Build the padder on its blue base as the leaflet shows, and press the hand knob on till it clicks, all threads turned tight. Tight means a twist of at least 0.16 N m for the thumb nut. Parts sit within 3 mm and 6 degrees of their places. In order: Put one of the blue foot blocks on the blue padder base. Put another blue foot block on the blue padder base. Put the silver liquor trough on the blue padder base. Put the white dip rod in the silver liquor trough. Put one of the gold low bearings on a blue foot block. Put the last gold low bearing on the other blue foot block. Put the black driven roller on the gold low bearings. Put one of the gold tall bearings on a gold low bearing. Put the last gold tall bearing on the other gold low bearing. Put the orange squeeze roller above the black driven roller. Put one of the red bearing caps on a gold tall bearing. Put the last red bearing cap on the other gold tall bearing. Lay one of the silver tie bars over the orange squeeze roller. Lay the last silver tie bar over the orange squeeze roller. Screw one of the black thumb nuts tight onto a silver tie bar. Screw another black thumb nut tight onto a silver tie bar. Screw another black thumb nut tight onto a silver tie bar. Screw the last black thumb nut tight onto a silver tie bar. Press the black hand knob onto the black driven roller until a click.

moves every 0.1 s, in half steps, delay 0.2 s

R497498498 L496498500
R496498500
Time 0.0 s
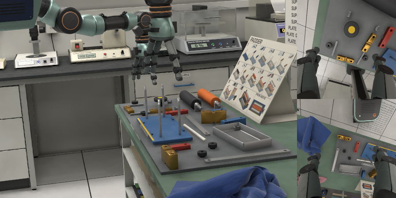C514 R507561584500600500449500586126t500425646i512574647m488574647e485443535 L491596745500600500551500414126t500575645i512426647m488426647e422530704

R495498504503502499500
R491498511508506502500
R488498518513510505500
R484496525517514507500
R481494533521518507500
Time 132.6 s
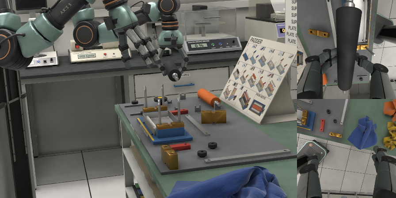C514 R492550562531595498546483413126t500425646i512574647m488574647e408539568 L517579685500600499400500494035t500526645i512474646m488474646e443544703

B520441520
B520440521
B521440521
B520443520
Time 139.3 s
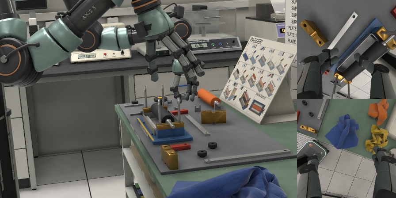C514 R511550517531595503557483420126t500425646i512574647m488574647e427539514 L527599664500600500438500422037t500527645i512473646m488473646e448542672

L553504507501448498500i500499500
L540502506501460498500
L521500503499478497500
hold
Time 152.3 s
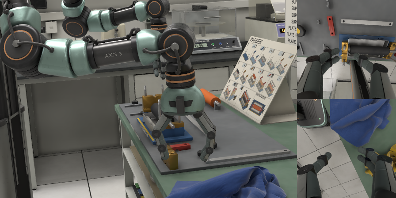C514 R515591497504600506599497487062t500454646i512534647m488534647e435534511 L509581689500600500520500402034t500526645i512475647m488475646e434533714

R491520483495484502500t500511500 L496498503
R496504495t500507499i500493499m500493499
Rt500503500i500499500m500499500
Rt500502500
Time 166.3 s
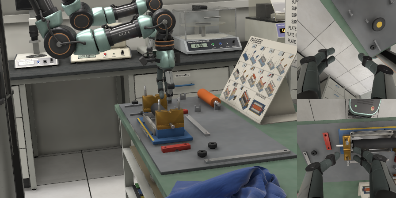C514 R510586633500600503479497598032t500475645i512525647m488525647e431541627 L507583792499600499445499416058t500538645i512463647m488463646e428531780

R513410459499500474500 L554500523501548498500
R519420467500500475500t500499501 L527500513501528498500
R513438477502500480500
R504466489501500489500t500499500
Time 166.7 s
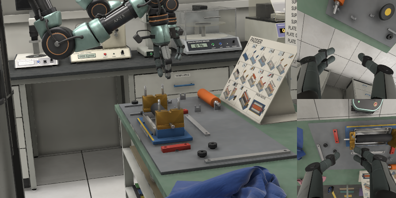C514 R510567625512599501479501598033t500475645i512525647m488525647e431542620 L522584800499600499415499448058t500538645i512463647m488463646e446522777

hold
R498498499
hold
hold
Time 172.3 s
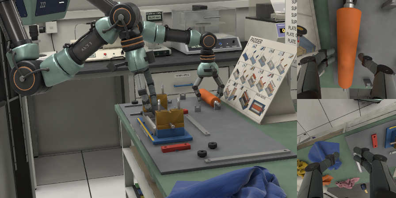C514 R496579571520598496509502600034t500474645i512525647m488525647e416561588 L556620750500600500402500481058t500538645i512463647m488463646e479540741

hold
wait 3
L497498498
hold
hold
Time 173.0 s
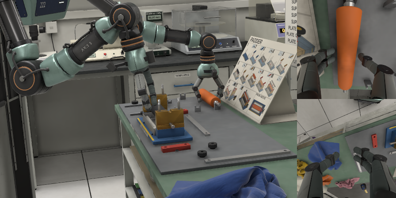C514 R496579571520598496509502600034t500474645i512525647m488525647e416561588 L556621750500600500402500481058t500538645i512463647m488463646e479539741

hold
L497496498t500492500i500508500m500508500
Lt500488500i500512500m500512500
Lt500488500i500512500m500512500
L498498499t500497500i500503500m500502500
Lt500491497i500507498m500507498
Lt500482494i500514496m500513496
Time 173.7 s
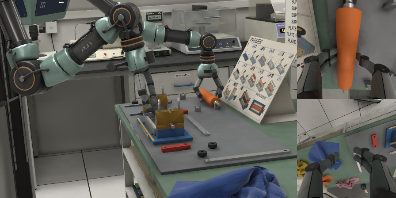C514 R496579571520598496509502600034t500474645i512525647m488525647e416561588 L556621750500600500402500481039t500528646i512473647m488472647e479540741

Lt500477491i500518494m500517495
Lt500478492
Lt500477492i500518495m500517496
Lm500517495
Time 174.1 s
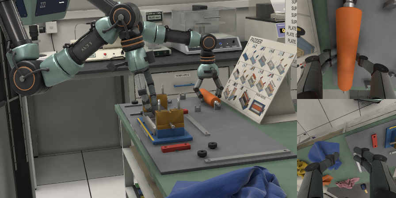C514 R496579571520598496509502600034t500474645i512525647m488525647e416561588 L556621749500600500402500481035t500526645i512474646m488474646e479539741

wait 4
L498492499
hold
hold
L498490499
R497490498e502490501 L498482499e503490499
R497474498e503474502 L498468499e504474497
R497456498e504460500 L498450499e503460499
R496446500e507454499 L497438498e499458502
R494450499e507456499 L494436499e498460503
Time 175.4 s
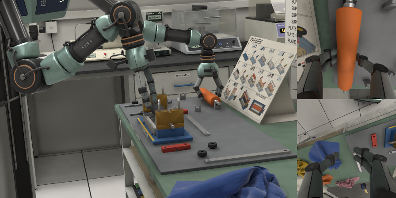C514 R496576571520598496509502600034t500474645i512525647m488525647e416559588 L556619749500600500402500481035t500526645i512474646m488474646e479538741

R497456498e504458500 L494442499e500458500
R497458498e504458500 L497448498e504456497
R497458498e503458499 L497450496e505454496
R497464498e499460502 L497456498e506454494
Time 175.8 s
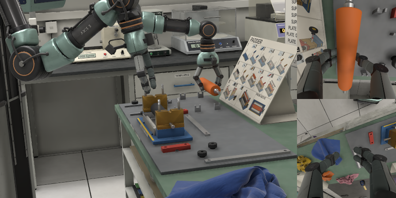C514 R496566571520598496509502600034t500474645i512525647m488525647e417550588 L556608750500600500402500481035t500526645i512474647m488474646e478530742

R497474498e496462503 L497468498e508456493
L497482498e509472491
hold
hold
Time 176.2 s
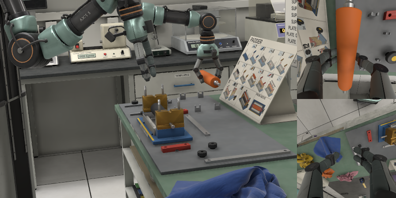C514 R496559571520598496509502600034t500474645i512525647m488525647e416541588 L556600750500600500402500481035t500526645i512474647m488474646e479520741

hold
hold
B499497497
B495487486
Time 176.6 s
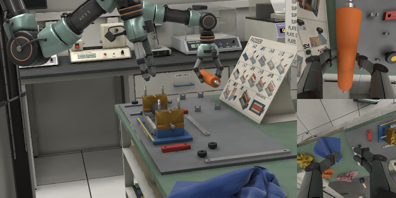C514 R496559571520598496509502600034t500474645i512525647m488525647e416541588 L556601749500600500402500481035t500526645i512474647m488474646e479520741

B489472470
R489500487 B484460457
B482455452
B484459456
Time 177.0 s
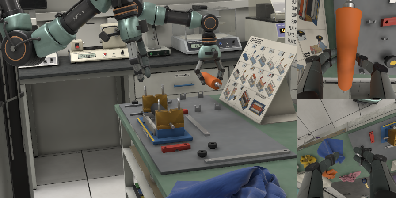C514 R490558565520598494513503599034t500474645i512525647m488525647e409541582 L557602740499600499401499485035t500526645i512474647m488474646e478520733

B489471469
B495488486
hold
hold
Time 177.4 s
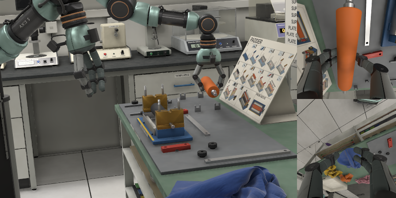C514 R462560534520598494525501597034t500474645i512525647m488525647e388541567 L550599700500600501400500497035t500526645i512474647m488474646e475520707

hold
hold
hold
hold
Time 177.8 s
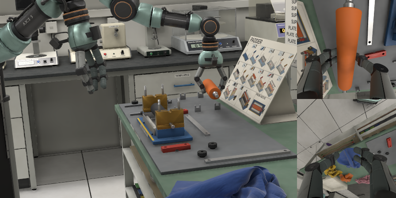C514 R466558539519598492526503597034t500474645i512525647m488525647e388541567 L554602705499600499400499497035t500526645i512474647m488474646e475520707

hold
hold
hold
L497492498
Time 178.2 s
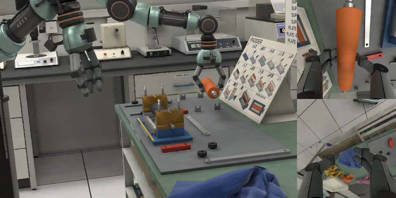C514 R463559536520598493526502597034t500474645i512525647m488525647e387541567 L552600702500600500400500497035t500526645i512474647m488474646e475520707

L481480473500498500500
L463468447500496500500
L450458426501494498500
L446454417501494498500
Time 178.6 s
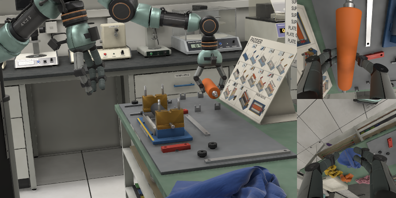C514 R464559537519598492526502597034t500474645i512525647m488525647e387541567 L551599700499600499400499496035t500526645i512474647m488474646e471524707

L445454410500492500500
L445454410500492500500
L447456411500492500500
L444454407499494502500
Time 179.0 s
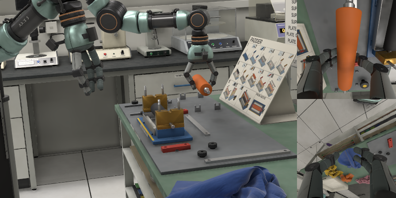C514 R463559537519598493526502597034t500474645i512525647m488525647e387541567 L541592684500600500400500492035t500526645i512474647m488474646e463530705

L445458410500494500500
L443464409500492500500
L440476407500492500500
L442486411500492500500
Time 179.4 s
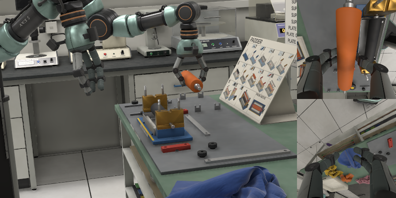C514 R464559537519598493526502597034t500474645i512525647m488525647e387541567 L530585665500600500401500487035t500526645i512474647m488474646e456536694

L451494424500494500500
L465494444500496500500
L479494468i500519494
L491494491
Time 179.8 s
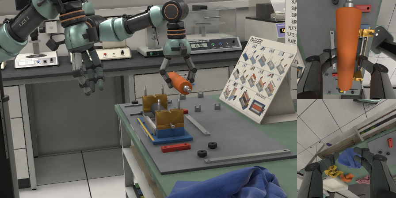C514 R463559537519598493526502597034t500474645i512525647m488525647e387541567 L519583647500600501402500481035t500526645i512474647m488474646e447538680

hold
hold
hold
hold
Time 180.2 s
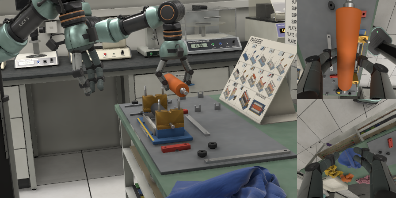C514 R464559537519598493526502597034t500474645i512525647m488525647e387541567 L517583643500600501402500480035t500526645i512474647m488474646e445538676

hold
hold
hold
L496494503
L496496503
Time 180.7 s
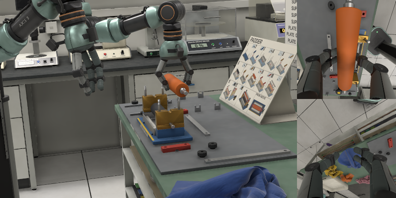C514 R464559537519598493526502597034t500474645i512525647m488525647e387541567 L517583643500600500402500480035t500526645i512474647m488474646e445538676

hold
hold
hold
L482494524
L466498552498500499500
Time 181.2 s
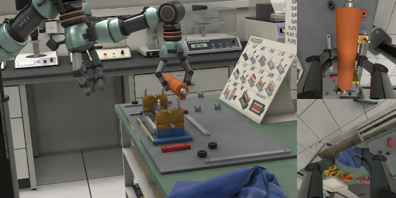C514 R464559537519598493526502597034t500474645i512525647m488525647e387541567 L517584643500600500402500480035t500526645i512474647m488474646e445538676

L452504578
L450508582
L458524566499500502500
L473540540
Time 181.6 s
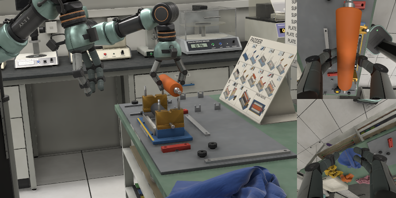C514 R464559536519598493526502597034t500474645i512525647m488525647e387541567 L511585652501600500402501480035t500526645i512474647m488474646e439542685

L489548516
L496546503
L498534499
L496524500
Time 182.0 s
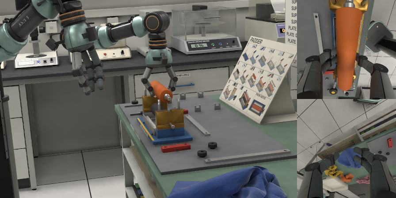C514 R463559537519598492526502597034t500474645i512525647m488525647e388541567 L505593662500600499402500480035t500526645i512474647m488474646e433545695

L495514502
L495510502
L497504501
L497498501
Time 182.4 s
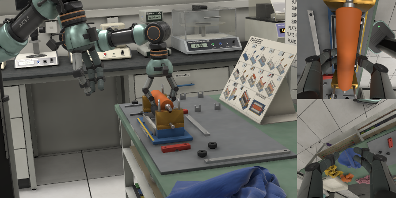C514 R464559537519598493526502597034t500474645i512525647m488525647e387541567 L505601662500600499402499480035t500526645i512474647m488474646e432545695

hold
hold
L497500501t500483495i500515496m500513497
L497498501t500494499i500505499m500505499
L497496501t500501500i500499500m500499500
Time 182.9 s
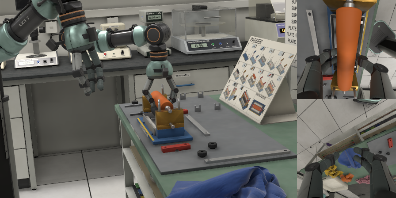C514 R464559537519598493526502597034t500474645i512525647m488525647e388541567 L505602662500600499402500481035t500526645i512474647m488474646e432545695

L497492501t500502500i500498500m500498500
L497472501t500503500i500497500m500497500
L497450501t500504500i500496500m500496500
L497442501t500507500i500493500m500493500
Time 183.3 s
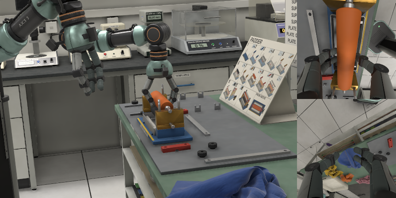C514 R464559537519598493526502597034t500474645i512525647m488525647e388541567 L505601662500600499402500480040t500529645i512471647m488471647e432545695

L496450503i500494500m500495500
L499470502502500501500i500496500
hold
hold
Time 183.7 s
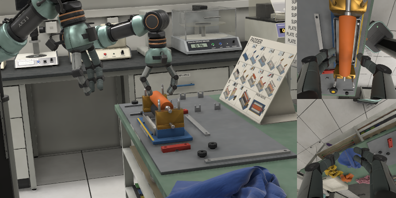C514 R463559537519598493526502597034t500474645i512525647m488525647e388541567 L505590662500600500402500480053t500535645i512465647m488465646e433544695

L497498501
L498494503500498500500t500496500i500505500m500504500
L499484513500488500500t500495500m500505500
L504474530500472500500t500495500i500505500
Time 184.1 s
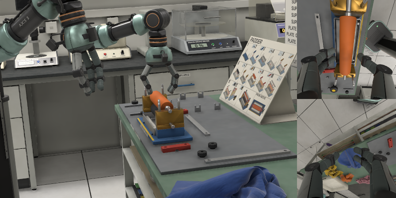C514 R464559537519598493526502597034t500474645i512525647m488525647e388541567 L505590662500600500402500480054t500536645i512465647m488465646e434544695

L508472551501452498500t500499500i500501499m500501500
L510476568500434500500t500492498i500507498m500506499
L513486576498426499500t500498500i500503500m500503500
L513494579500424500500t500492498i500506499m500506499
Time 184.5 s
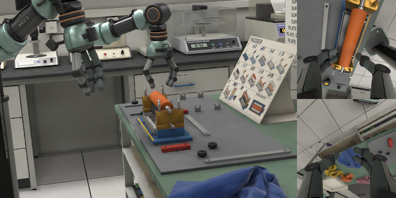C514 R463559537519598493526502597034t500474645i512525647m488525647e388541567 L506585669500600500410500456045t500531645i512470647m488469647e436544701

L513498579500422500500t500502501i500499501m500500501
L513498579500422500500t500502501
L513498576500424500500
L513498579500422500500m500499500
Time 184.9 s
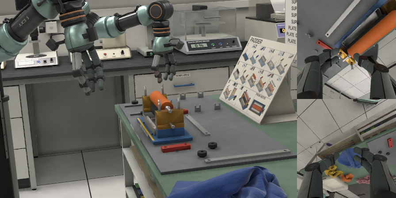C514 R463559537519598493526502597034t500474645i512525647m488525647e388541567 L510584688500600500454500411038t500528645i512473646m488473647e440538724

L512498573500426500500
L510502568500432500500
L508520555500442500500
L505544540500458500500
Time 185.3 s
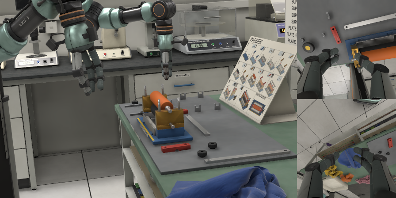C514 R464559537519598493526502597034t500474645i512525647m488525647e388541567 L513584703500600500506500400040t500529646i512472647m488472647e442529740

L502566524501474498500
L501574514501484498500
L500564509501490498500
L499546506501494498500
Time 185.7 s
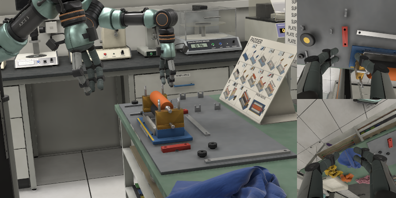C514 R464559537519598493526502597034t500474645i512525647m488525647e388541567 L514597710500600500529500404040t500529646i512472647m488472647e440530739

L498528503500496500500
L498518503
L499510502
L497506501499498497500
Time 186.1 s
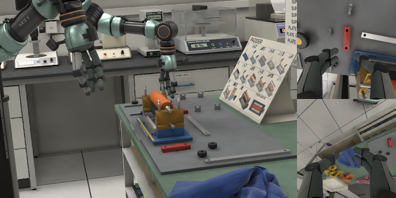C514 R464559537519598493526502597034t500474645i512525647m488525647e388541567 L514605711499600500532500405040t500529646i512472647m488472647e440532736

hold
L497498501500500500500
hold
L498498499
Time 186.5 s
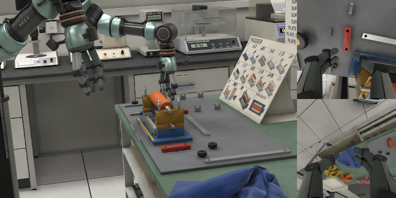C514 R464559537519598493526502597034t500474645i512525647m488525647e388541567 L514606711500600500533500406040t500529646i512472647m488472647e440532736

hold
hold
L496518500
L494540499
L494554499
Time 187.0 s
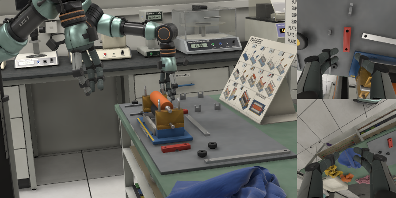C514 R464559537519598493526502597034t500474645i512525647m488525647e388541567 L514606711500600500533500405040t500529646i512472647m488472647e440532735

L496556500
L498546499
L497532498
L497518501
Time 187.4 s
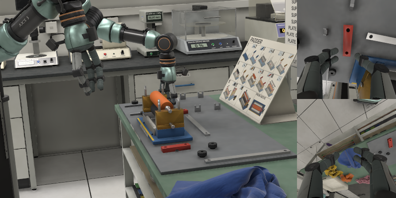C514 R463559537519598493526502597034t500474645i512525647m488525647e388541567 L514617711500600500533500405040t500529646i512472647m488472647e440535730

L497508501
hold
hold
L500498500
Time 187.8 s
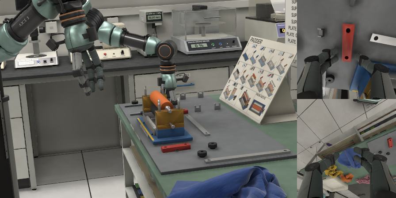C514 R464559537519598493526502597034t500474645i512525647m488525647e388541567 L514622711500600500533500405040t500529646i512472647m488472647e440536727

hold
hold
Lt500495500i500505500m500505500
hold
